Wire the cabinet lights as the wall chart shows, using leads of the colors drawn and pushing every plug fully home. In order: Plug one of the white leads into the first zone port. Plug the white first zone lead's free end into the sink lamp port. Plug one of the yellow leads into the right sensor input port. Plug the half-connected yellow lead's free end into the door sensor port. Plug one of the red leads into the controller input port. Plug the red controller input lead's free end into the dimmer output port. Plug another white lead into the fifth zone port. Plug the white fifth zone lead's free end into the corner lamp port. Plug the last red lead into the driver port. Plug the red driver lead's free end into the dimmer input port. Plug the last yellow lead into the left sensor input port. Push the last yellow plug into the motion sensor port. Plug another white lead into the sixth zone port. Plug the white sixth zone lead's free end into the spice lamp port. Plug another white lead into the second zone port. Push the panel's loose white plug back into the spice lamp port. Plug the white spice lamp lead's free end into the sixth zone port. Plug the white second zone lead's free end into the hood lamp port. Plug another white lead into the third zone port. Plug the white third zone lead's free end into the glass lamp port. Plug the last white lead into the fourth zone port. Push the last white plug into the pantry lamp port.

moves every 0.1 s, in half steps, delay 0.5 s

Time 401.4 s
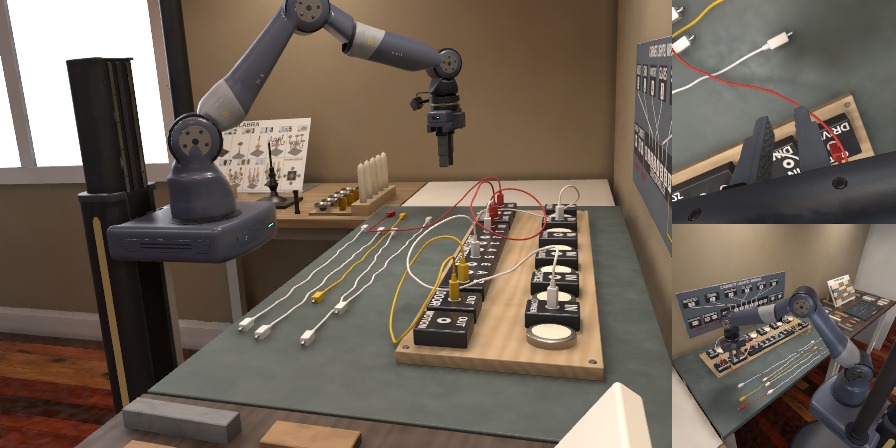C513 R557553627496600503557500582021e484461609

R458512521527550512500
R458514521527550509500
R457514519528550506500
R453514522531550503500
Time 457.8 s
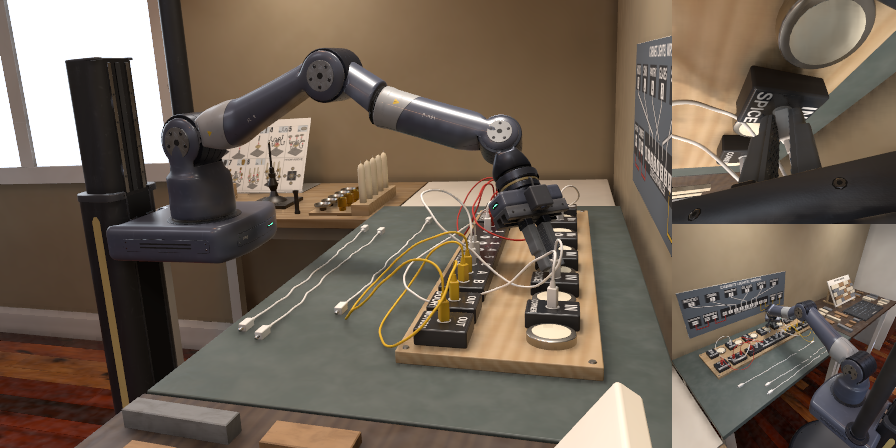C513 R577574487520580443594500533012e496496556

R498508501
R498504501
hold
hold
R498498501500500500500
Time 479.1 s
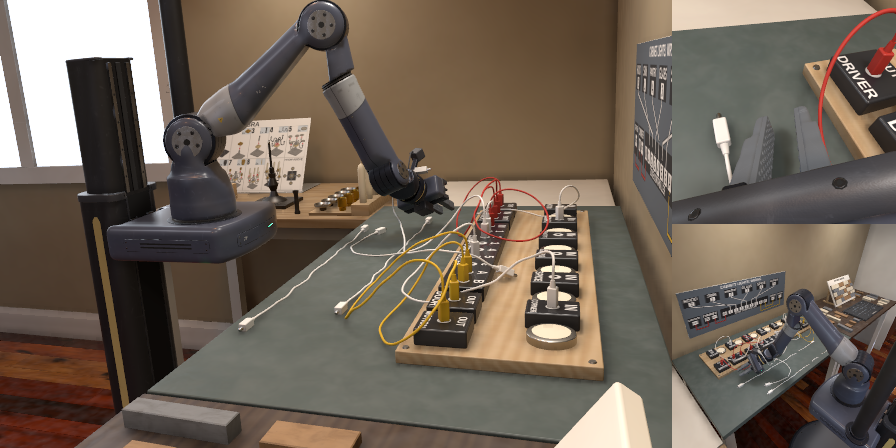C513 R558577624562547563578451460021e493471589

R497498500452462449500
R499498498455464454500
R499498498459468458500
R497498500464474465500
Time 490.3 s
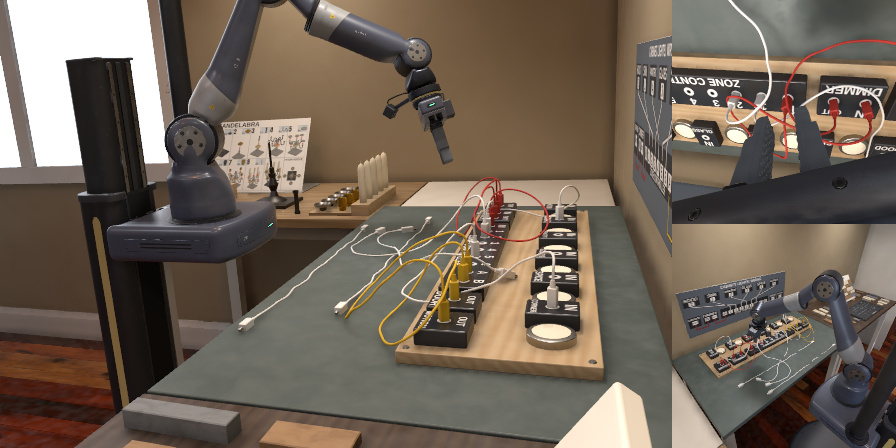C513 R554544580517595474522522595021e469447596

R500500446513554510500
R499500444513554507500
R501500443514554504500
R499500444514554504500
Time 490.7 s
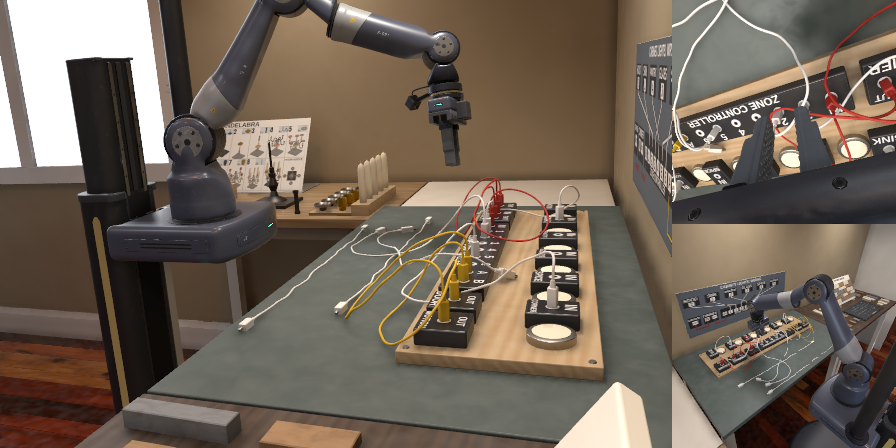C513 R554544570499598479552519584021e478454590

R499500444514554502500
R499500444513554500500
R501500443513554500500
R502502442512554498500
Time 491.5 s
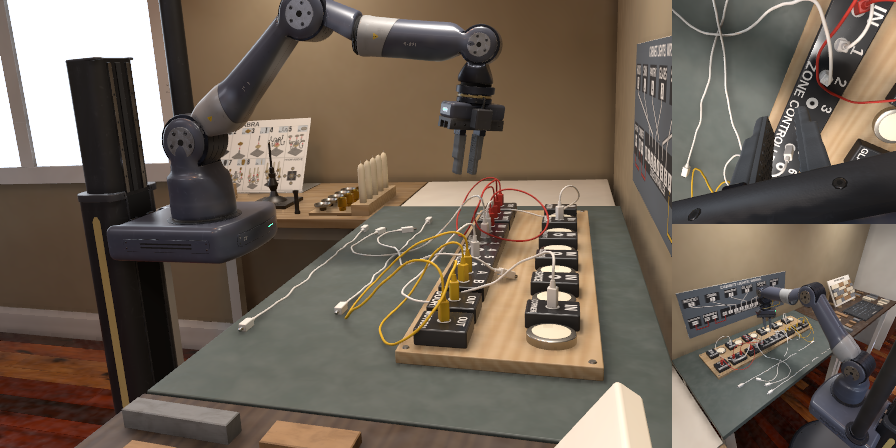C513 R555545546486599508597512523021e487468570

R501500438505554493500
R500500436505554493500
R502500435504556492500
R502502435502556490500
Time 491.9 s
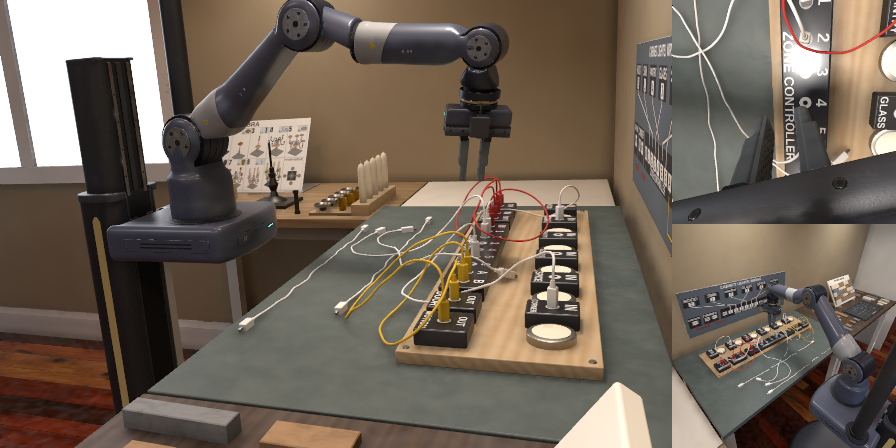C513 R556545531497598521597508478021e486472560

R502506432502554490500
R502516435501554492500
R502532439499556493500
R505548455499552493500
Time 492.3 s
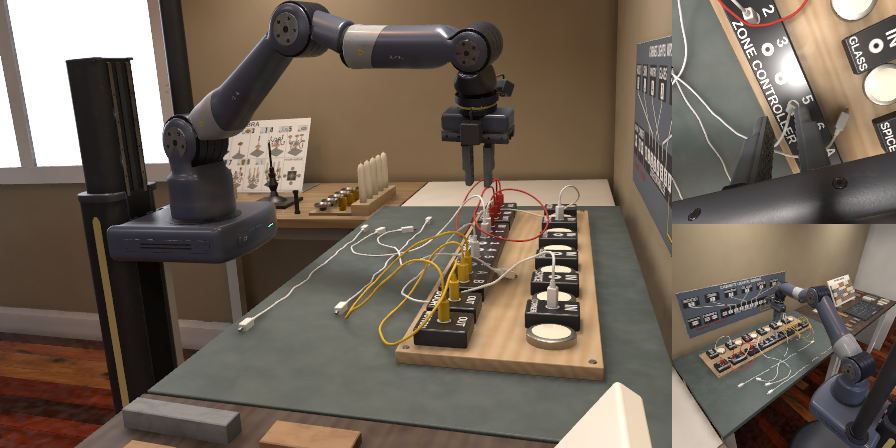C513 R557546519509597523583505444021e482475552

R506560475499544493500
R507564492498530494500
R508556501498514497500
R505544503
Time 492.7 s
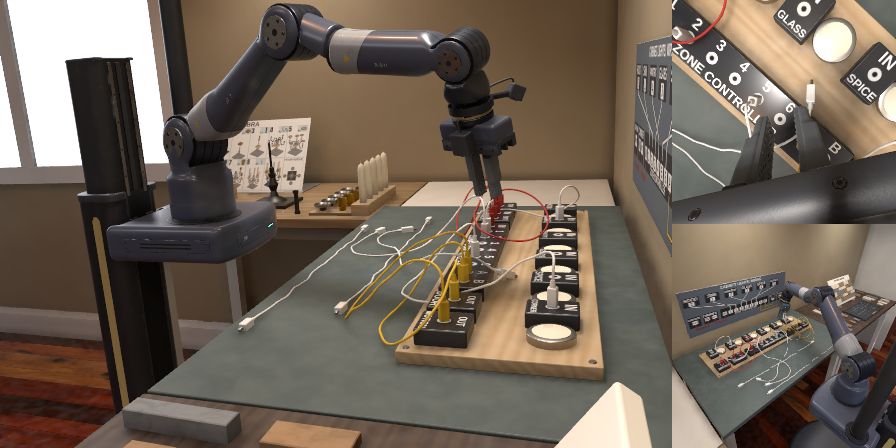C513 R558551504525595516549502413021e479476546

R502528503500500500500
R501514502
hold
hold
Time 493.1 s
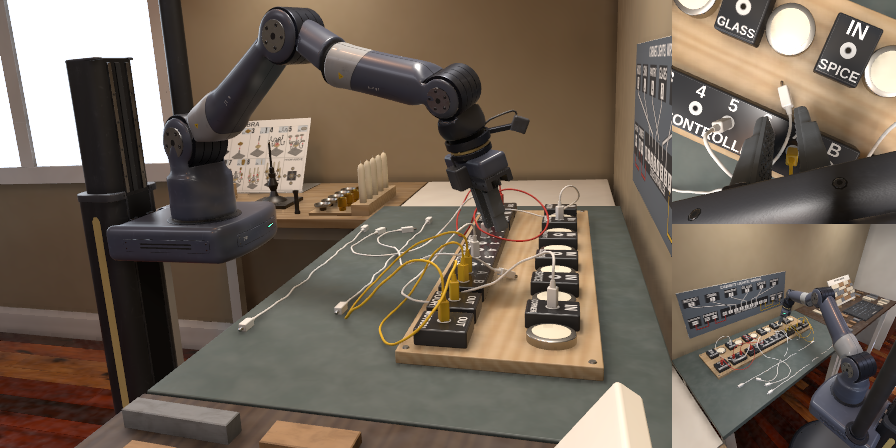C513 R559563501531595511532500405021e480478545

hold
hold
hold
R497498502
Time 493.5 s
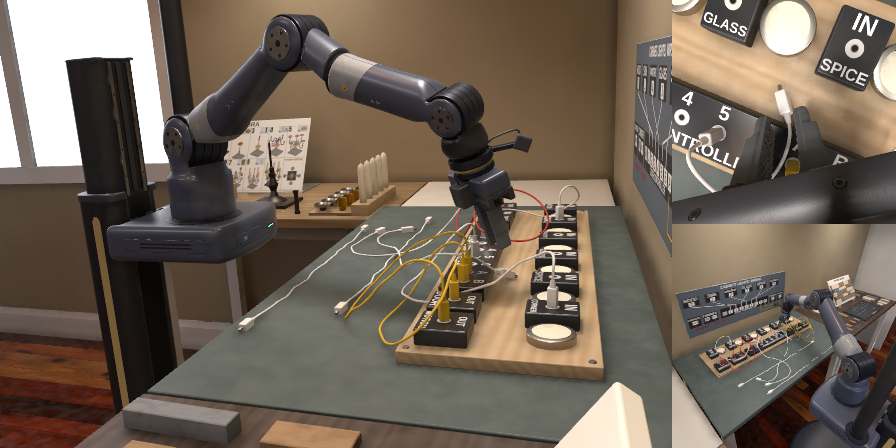C513 R560567502531595511532500405021e481481545

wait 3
R505514503
R512532506500498500500
R515546506
R514548504500498500500
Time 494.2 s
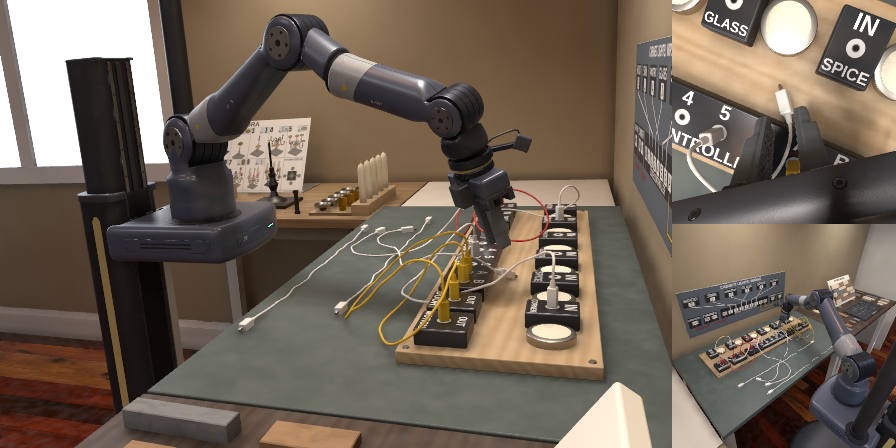C513 R560567502531595511532500405021e481480545

R508538504
R504524502
R501510502
hold
hold
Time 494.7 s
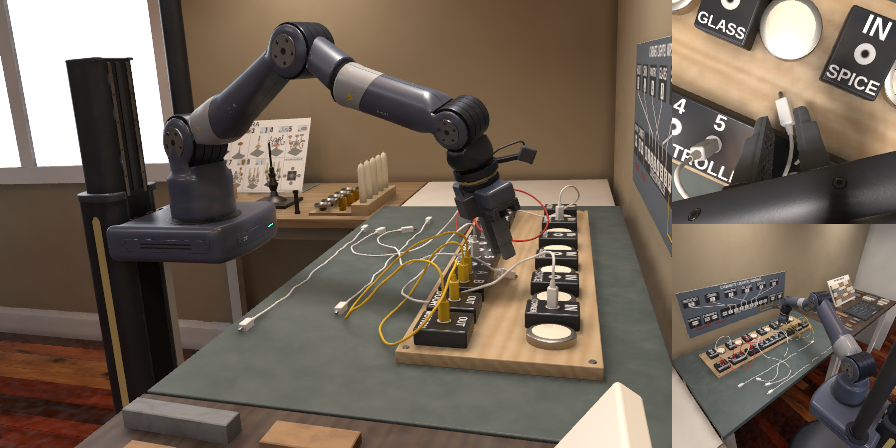C513 R563576503530595511534500406021e485487544

hold
R497498500500500500479
hold
hold
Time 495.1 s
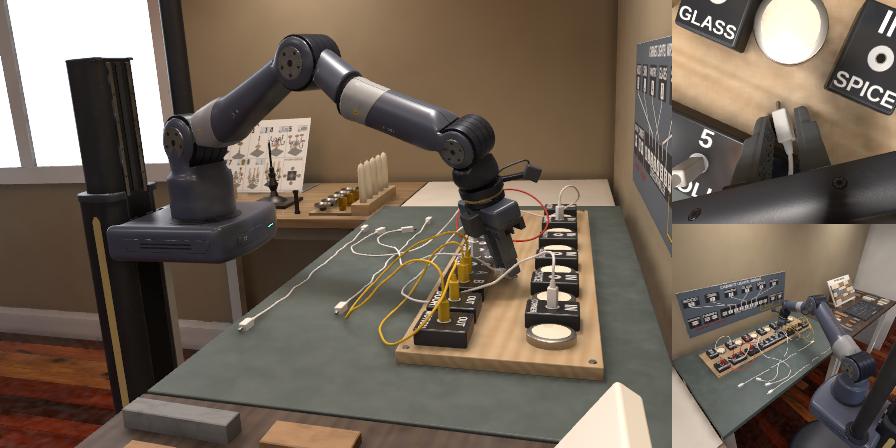C513 R564579503530595511534500406021e486489543

hold
hold
hold
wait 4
R498482501497498500500
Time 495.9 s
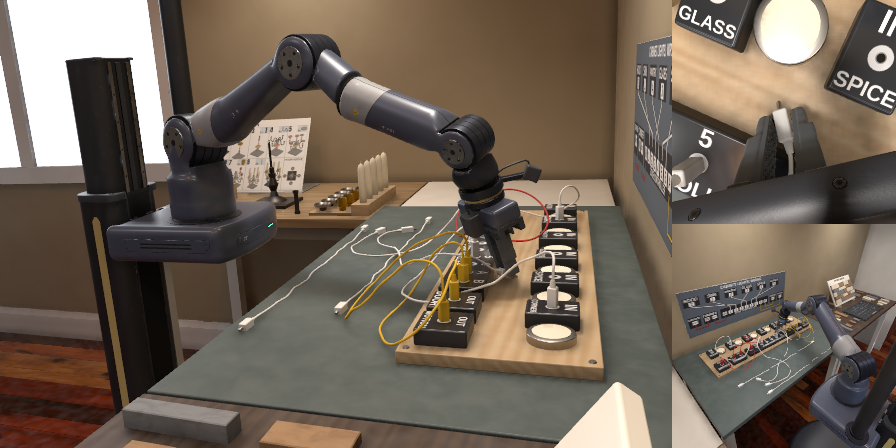C513 R564579503530595511534500406013e485489543

R498464501496496501500
R498450501488486507500
R498446501480476513500
R501442502473468517500
R500440500468464518500
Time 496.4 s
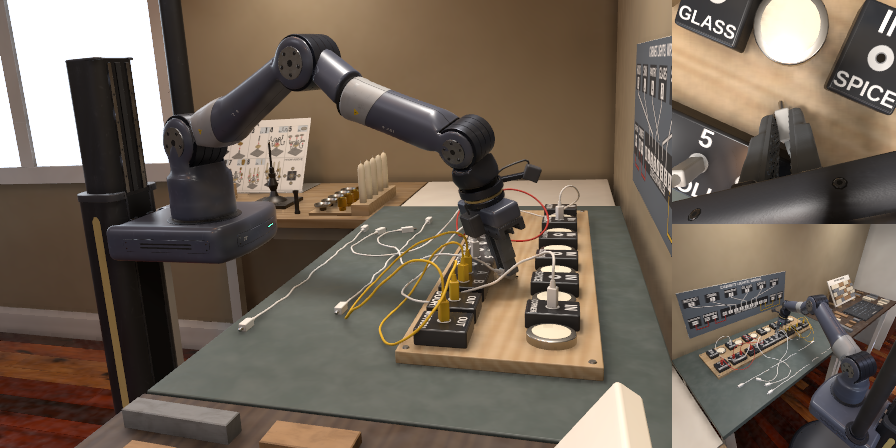C513 R564577503530595510535499406012e485488544

R500440500467462519500
R500442500466462522500
R502446499466462522500
R506448498465462520500
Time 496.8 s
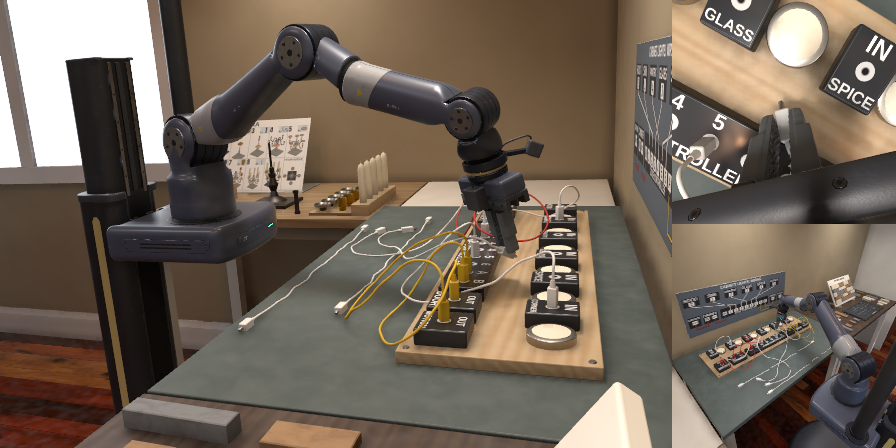C513 R564566503520598499552489416012e486484548

R514454492467462519500
R524462488467462519500
R532480482467464519500
R538498477467462519500
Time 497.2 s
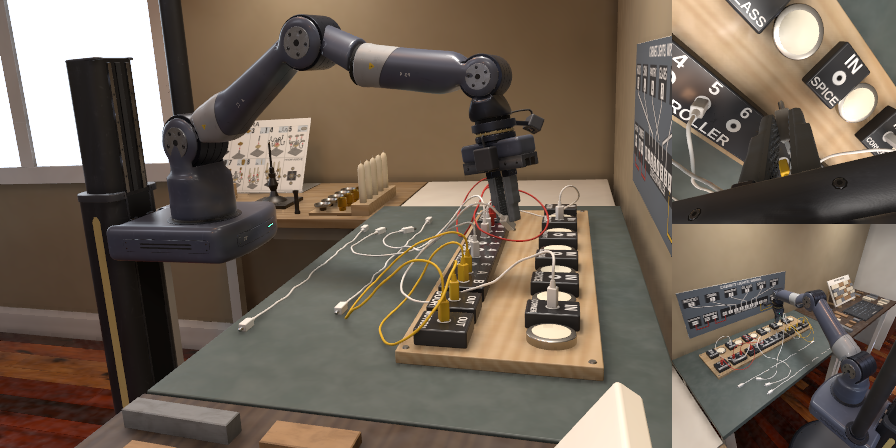C513 R565555503509598481573481435012e488480555

R534518473467462519500
R526532472467462519500
R516542475467462519500
R508550475465462517500
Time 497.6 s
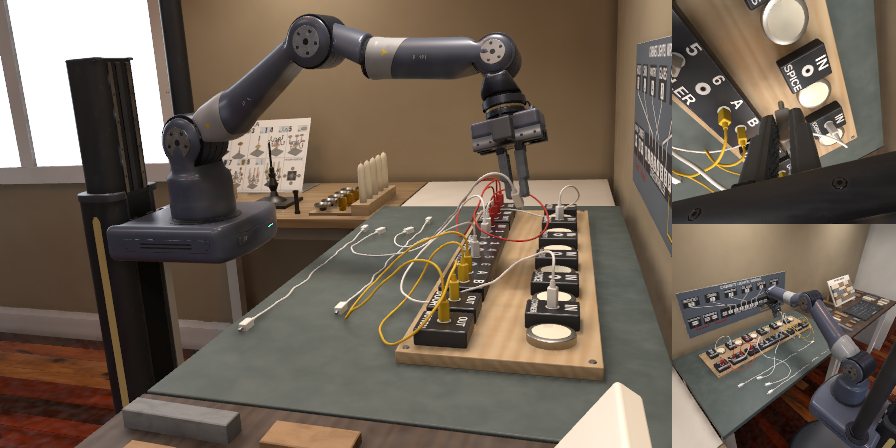C513 R570547500504591459591480464012e492482560

R504550476470466517500
R502552478476472514500
R501550479485484507500
R501542482
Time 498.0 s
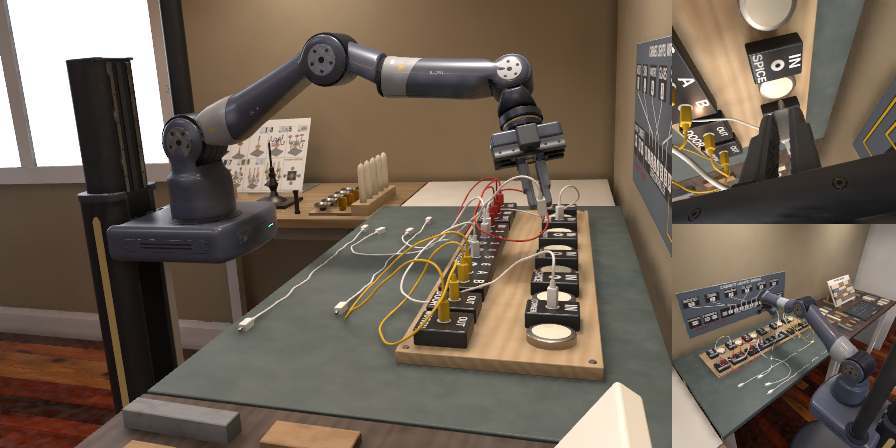C513 R576554494506579439599489495012e497489562

R499532486
R498518491
R498506497
hold
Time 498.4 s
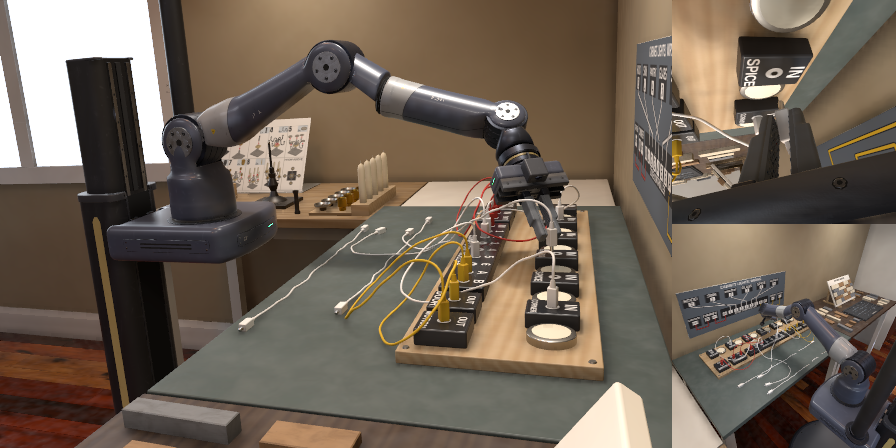C513 R577565490512567427599500516012e498493562

hold
hold
R497500500
R499504498
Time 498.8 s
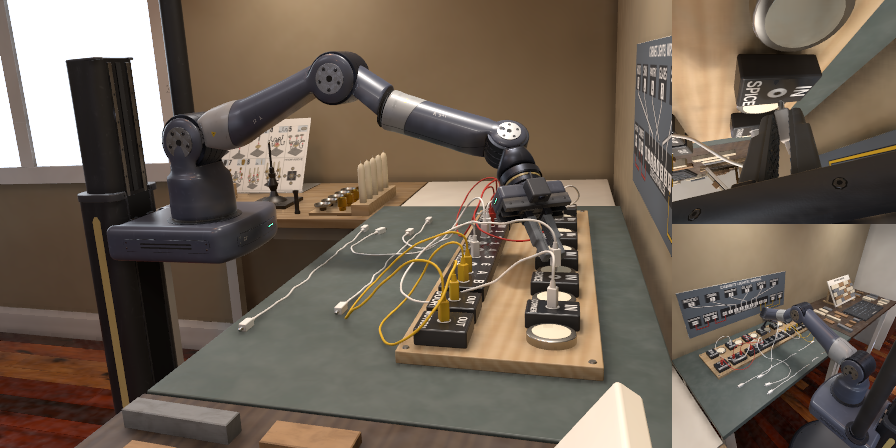C513 R577570487512567427599500516012e499497561

R499508498
R497510500
R497510500
R497510500
R499514498
R499516498
R499520498
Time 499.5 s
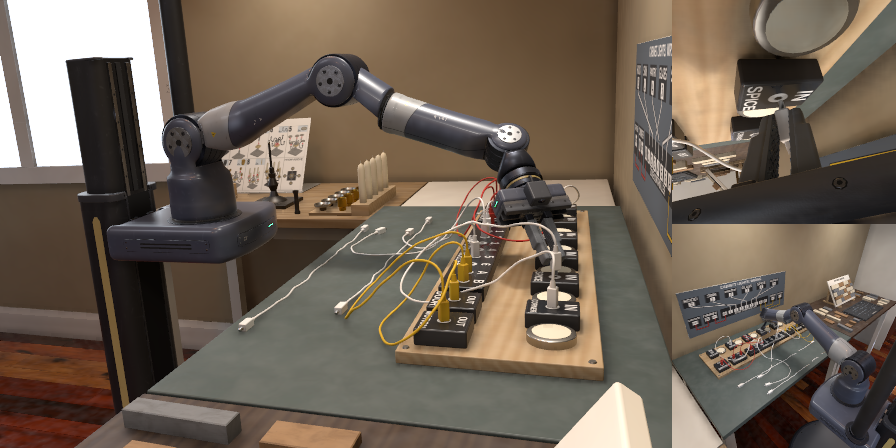C513 R577572487512567427599500516012e499498561

R499522498
R499524498
R499526498
R499518498
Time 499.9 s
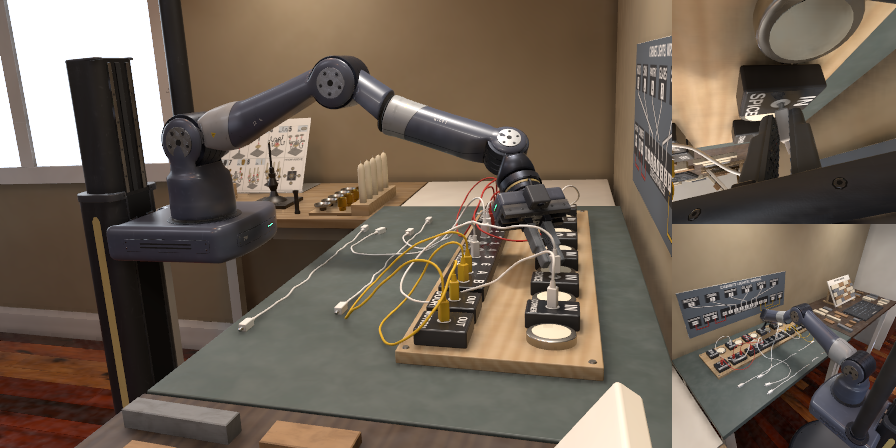C513 R577573487512567427599500516012e500499561

R499514498
R499510498
R499504498
R499502498
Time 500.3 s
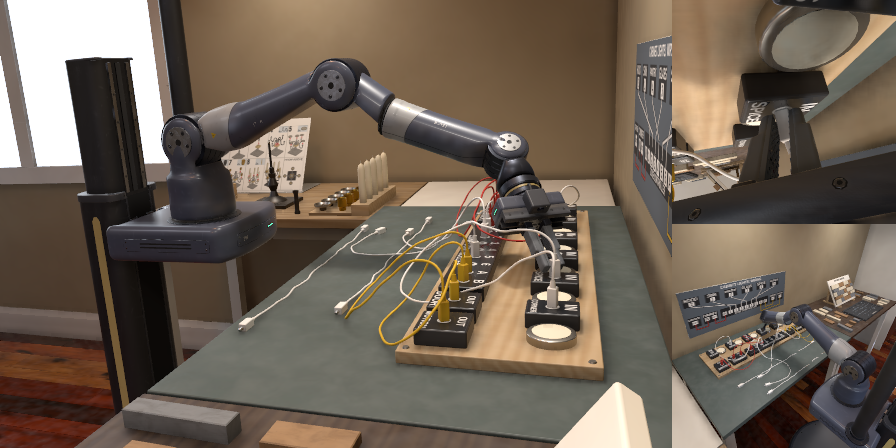C513 R577574487512566426599500516012e500500561

hold
hold
R497498500500500500500
hold
hold
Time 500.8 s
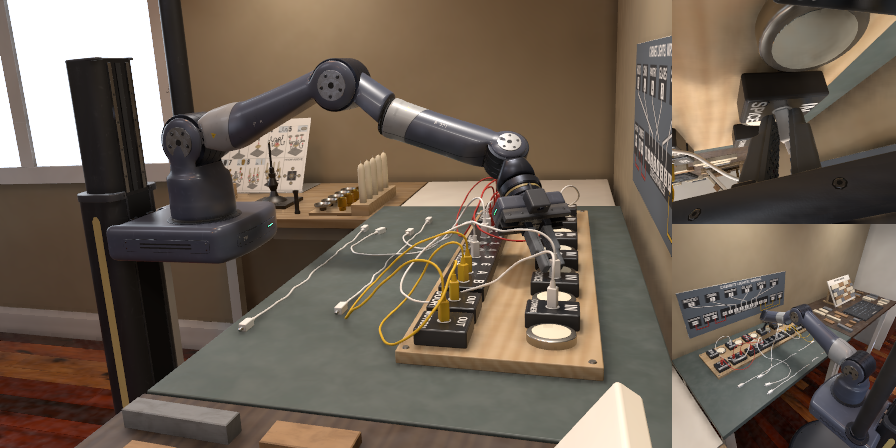C513 R577574487512567427599500516012e500500560

hold
R498498501500500500510
R498498501500500500509
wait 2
R498492501
R498478510
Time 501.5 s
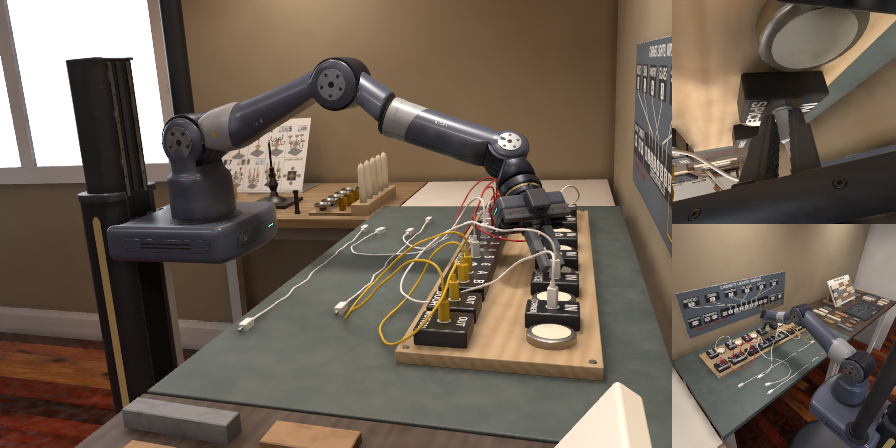C513 R577574487512567427599500516014e500500560

R497456518504500499500
R495432529512502498500
R491412540523506497500
R485398555533508494500
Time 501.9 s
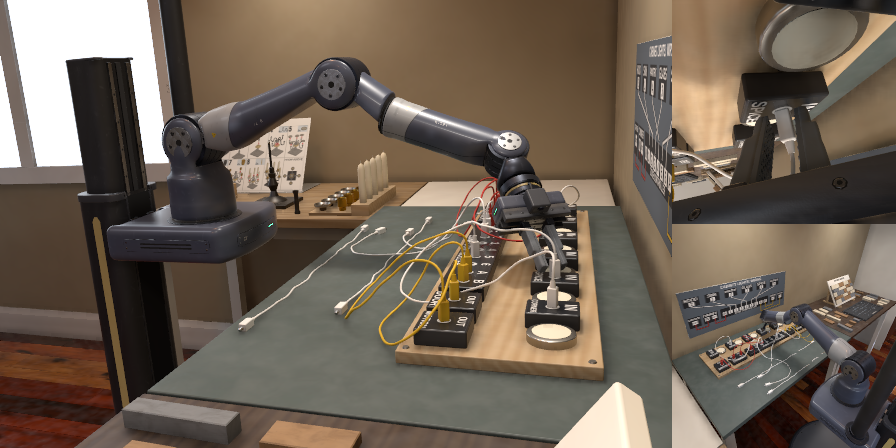C513 R577573488512567427599500516021e500499561

R475402574543510493500
R458436598549514494500
R446468618553514493500
R439490623557514491500
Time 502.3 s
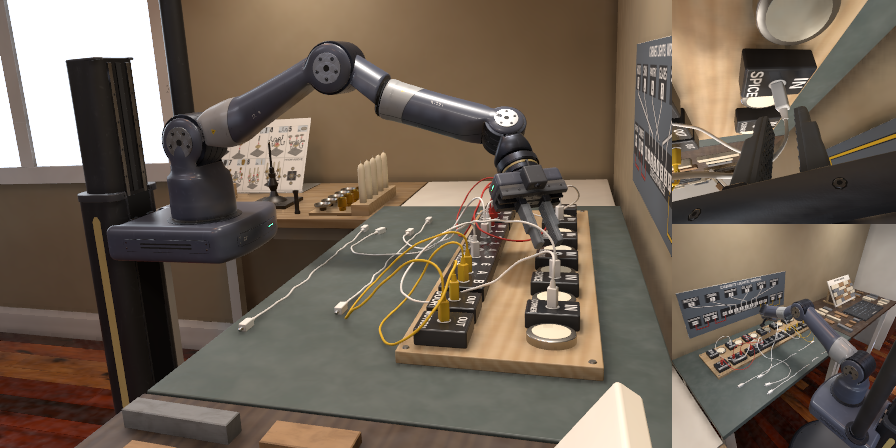C513 R576561494511573433599497514021e497488563

R437496622559516491500
R438500618558516492500
R441502619558514492500
R440506617558514492500
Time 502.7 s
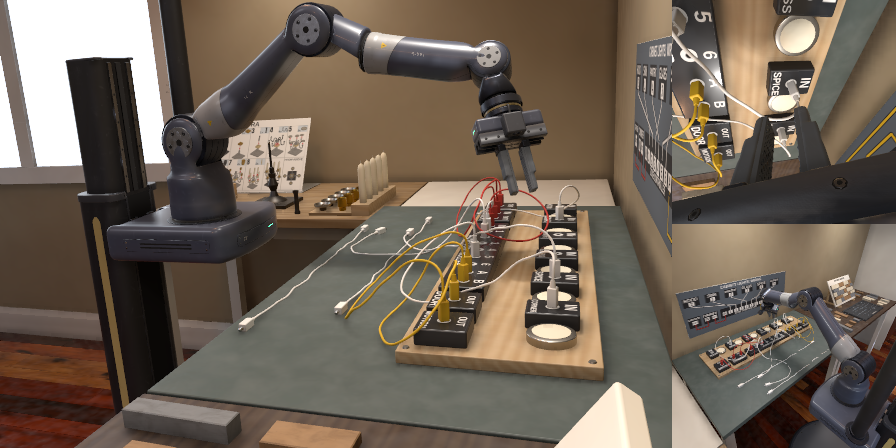C513 R569546513511591460599489503021e487470567

R439514616558514492500
R440528614558514492500
R442542613558514492500
R443552612558514492500
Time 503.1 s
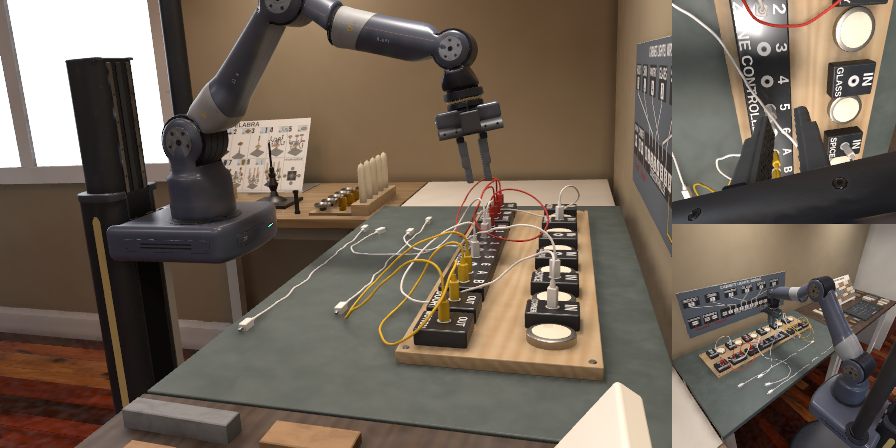C513 R554546543516599504598484485021e475456571

R442554613555514492500
R442556613552514492500
R450558604546512494500
R462562590539510494500
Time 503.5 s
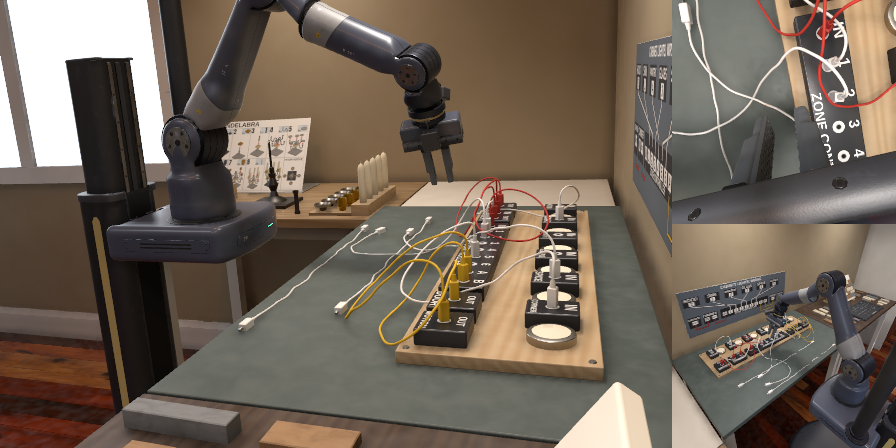C513 R543552564523590537595487471021e468451572

R477560570530508496500
R489554547
R498544530507502499500
R501528517
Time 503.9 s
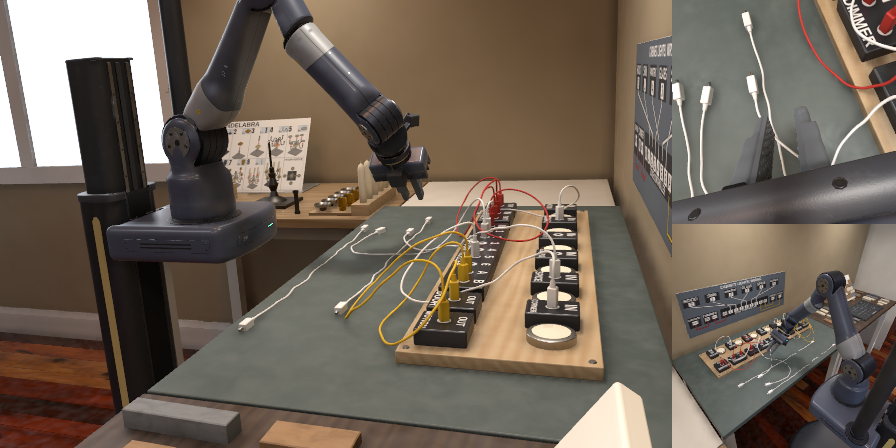C513 R532564588532569564591496459021e471453570

R501516507500500500500
hold
hold
hold
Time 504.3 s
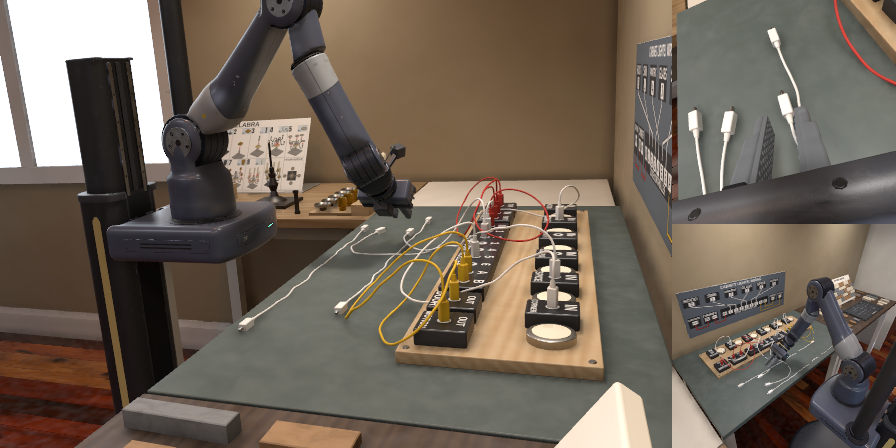C513 R530576599536559572589500455021e481462568

hold
hold
hold
R499500498
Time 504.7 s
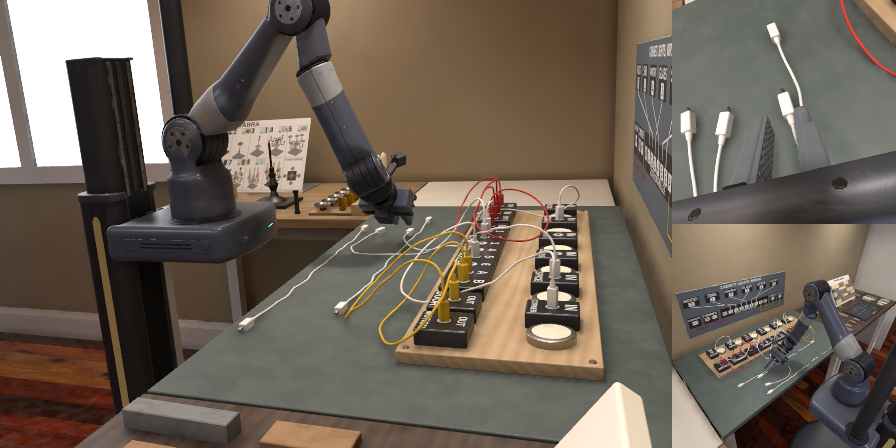C513 R530578600536559572589500455021e482464568

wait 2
R507502512500496500500
R516508526500492500500
R517522535500490500500
R513530533500492500500
R510526525
R506516513
R501508504
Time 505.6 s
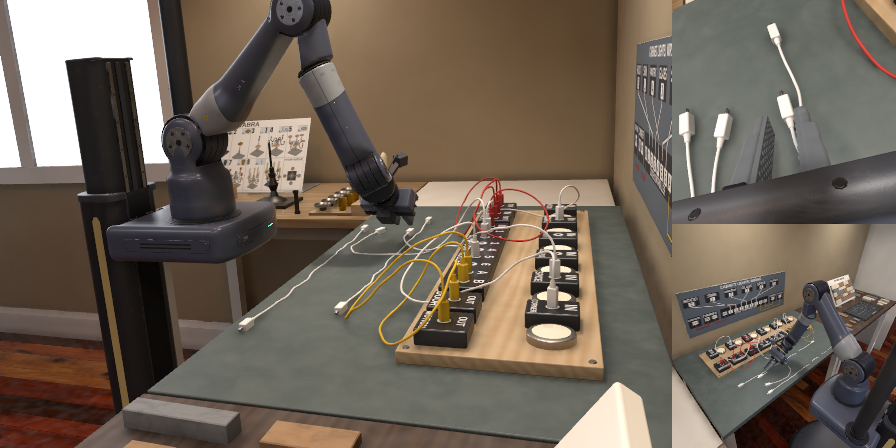C513 R532579603534559573591500458021e484465570

hold
hold
R498498501500500500479
hold
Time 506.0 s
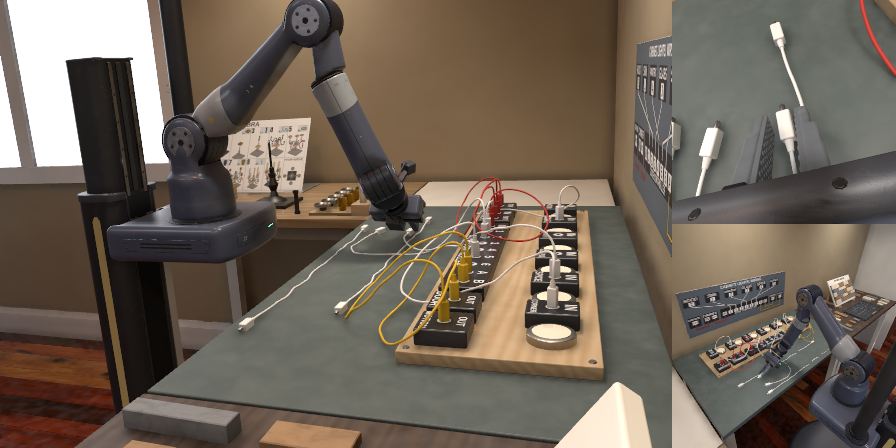C513 R534585608531559574592500461021e489470573

hold
hold
R499494498
R499478498499498498500
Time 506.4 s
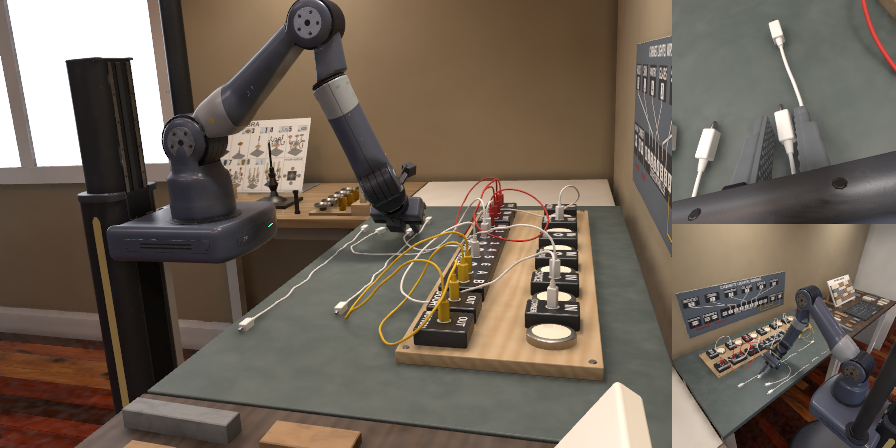C513 R534585608531559574592500461016e490471573

R498460497496498498500
R499436486486494498500
R499422467474488500500
R499428429463482499500
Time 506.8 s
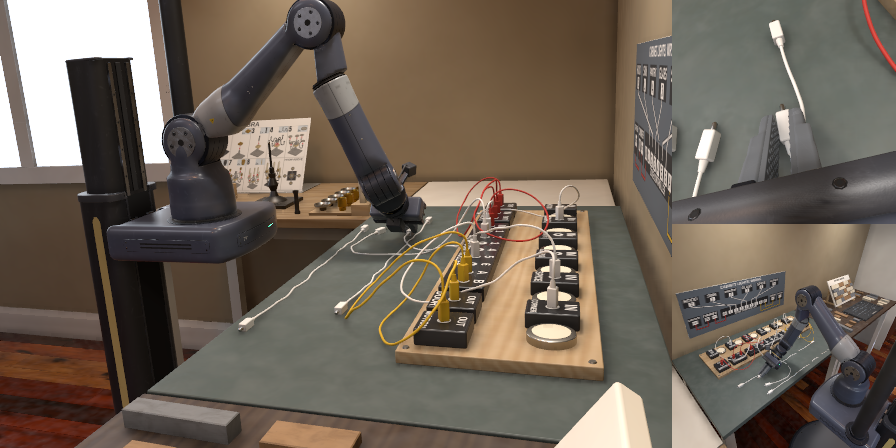C513 R535584608531559574592500461012e489470573

R499444393455480498500
R495456376449478497500
R493462373446476497500
R492466378446476497500
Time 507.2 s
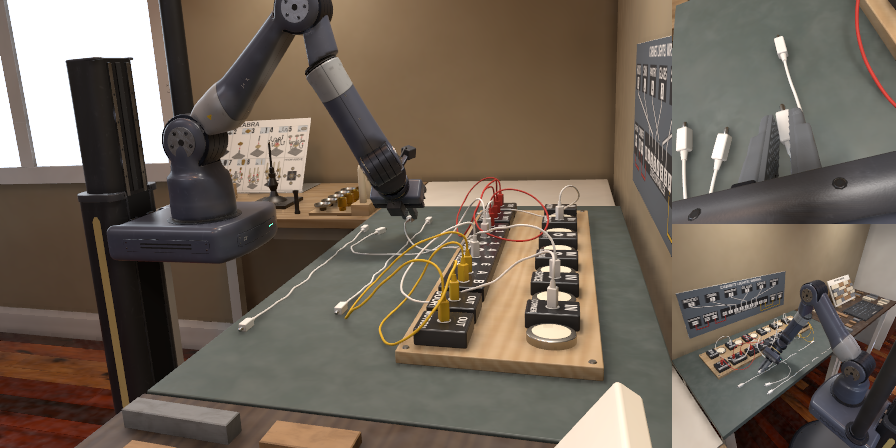C513 R535572605528566569594496466012e480459576

R495466381445476498500
R497468384445476498500
R501468386446476497500
R508468386446476497500
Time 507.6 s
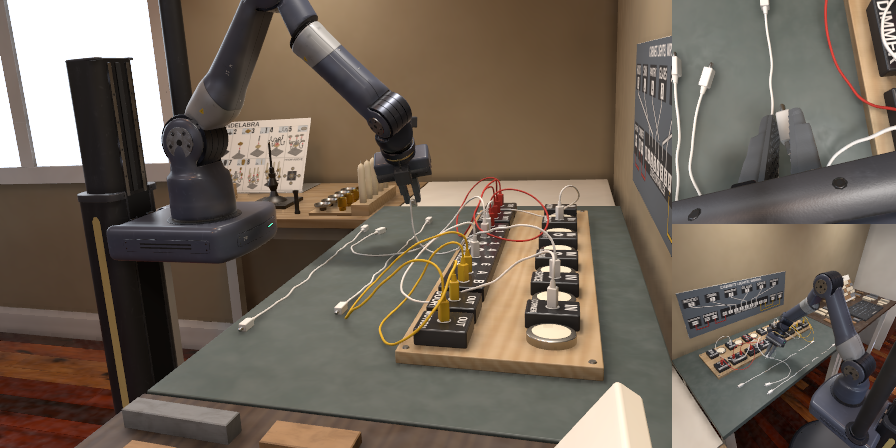C513 R534562580521587545598484485012e468450575

R516468385445478498500
R527470383445478498500
R537476383446476497500
R545506390446476497500
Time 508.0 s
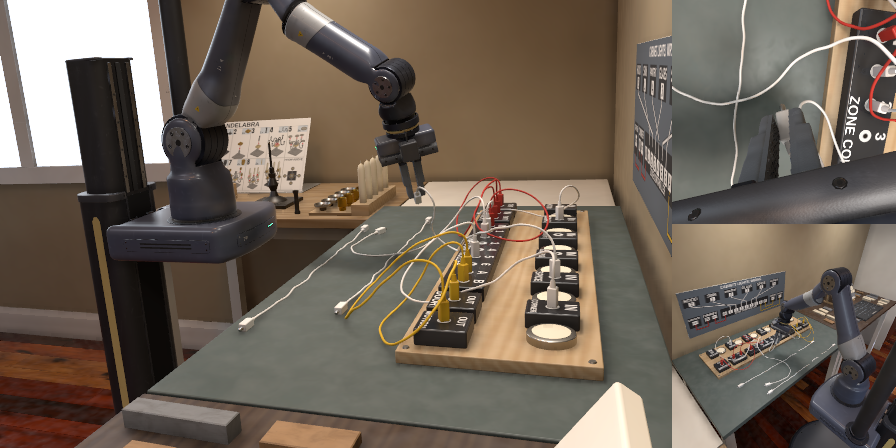C513 R534554555518598512598481510012e462446576

R548540397448478498500
R538572429456482497500
R523586456466484496500
R514576479480490498500
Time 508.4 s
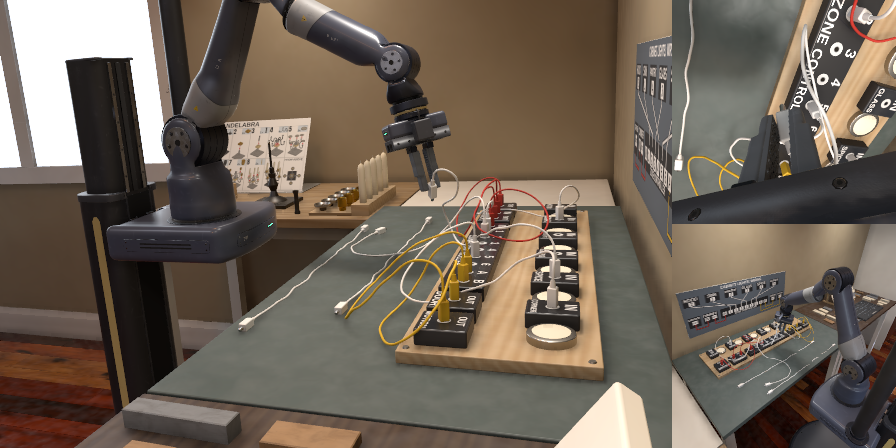C513 R540548531521595476594487533012e463447574

R507562487
R504540492
R499524496
R499510498
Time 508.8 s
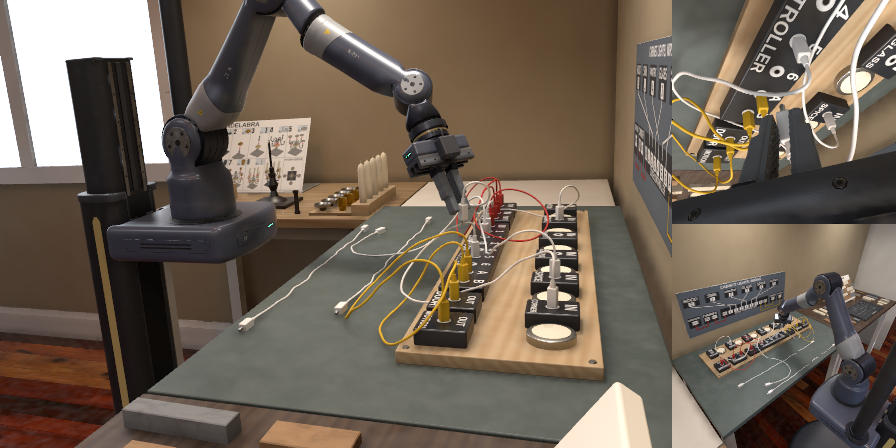C513 R548560514528582451588499548012e474456569

R497504500
hold
hold
hold
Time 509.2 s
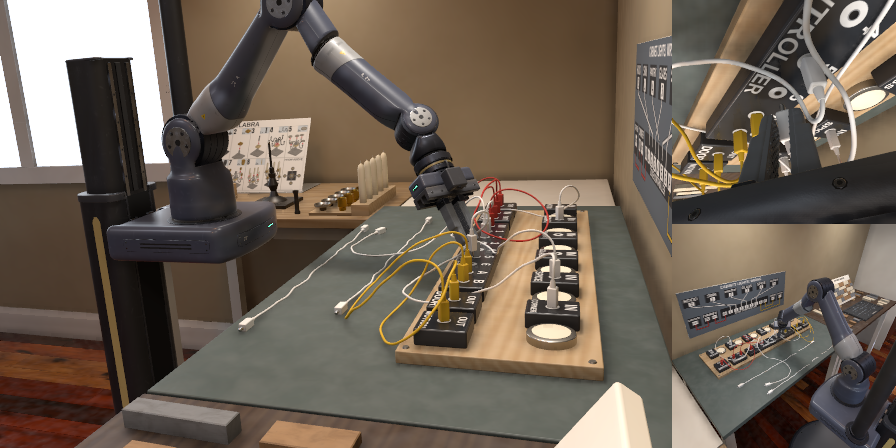C513 R550569512529581449587500549012e479462567

R498502501
R497506500
R497508500
R497510500
R498510501
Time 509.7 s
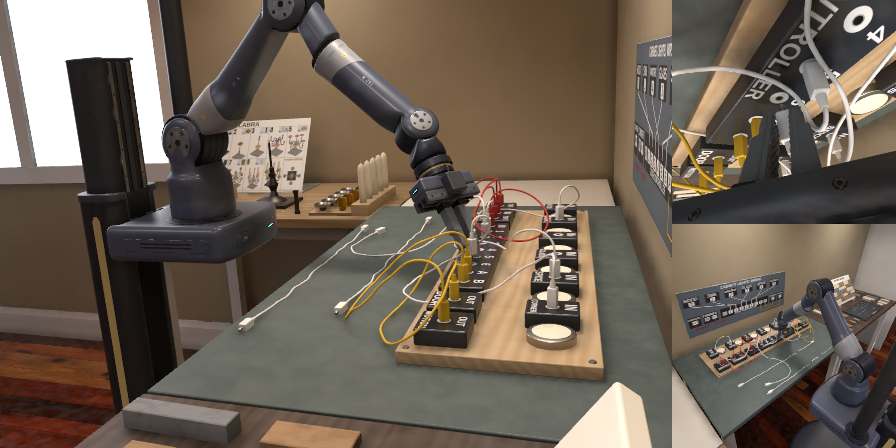C513 R550570512529581449587500549012e480462567

R498512501
R498514501
R498516501
R498518501
